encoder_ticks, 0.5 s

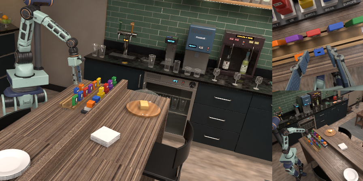R joints -3 13 41 114 -13 46 11, 386 288 131, 15 11 -98, 63 -78 0, 56. Torso joints 451. Base. Camera 2030 -442 842, -73 57 -39, 57 81 12
2014,2195,2510,3346,1901,2571,2179,56,451,0,0,2048

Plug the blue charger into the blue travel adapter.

2021,2183,2511,3387,1909,2544,2174,56,451,0,0,2048
